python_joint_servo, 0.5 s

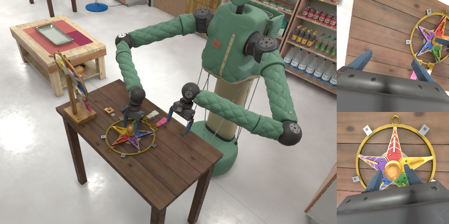R joints 75 31 -87 96 -117 75 51, 855 -32 68, 30 8 -95, 27 -96 0, 60. L joints 65 49 -66 120 -117 94 69, 723 194 177, 28 -2 -96, 9 -100 4, 110. Torso joints 683. Base. Camera 1505 829 1159, -55 -50 -66, -72 69 8
right.servo_j([1.317, 0.535, -1.523, 1.667, -2.049, 1.305, 0.899])
right.gripper.move(0.060)
left.servo_j([1.138, 0.858, -1.147, 2.093, -2.037, 1.641, 1.209])
left.gripper.move(0.110)
torso.move(0.683)
base.move(0.000, 0.000, 0.000)

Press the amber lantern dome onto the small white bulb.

right.servo_j([1.336, 0.541, -1.517, 1.682, -2.030, 1.328, 0.899])
left.servo_j([1.137, 0.858, -1.147, 2.091, -2.037, 1.640, 1.209])
